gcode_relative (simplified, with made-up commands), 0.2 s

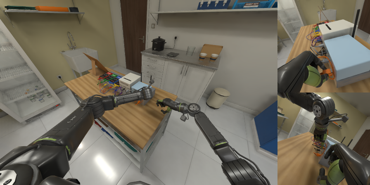R 582 2 108, 9 58 -81, 39 73 56, 17, tips 17 24 106, 17 70 107, 6 43 74, -10 40 66, -21 39 59. L 653 168 111, 45 -10 -89, -27 -96 -3, 1, tips 14 -35 124, 16 -58 125, 6 -45 63, -10 -43 56, -22 -42 51. Base. Head 16 39. Camera 107 24 628, 75 21 -63, 27 -96 0

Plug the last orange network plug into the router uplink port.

T2 G91 G1 X1.6 Y0.0 Z-0.7 A-0.6 B-1.1 C0.2 S0.4
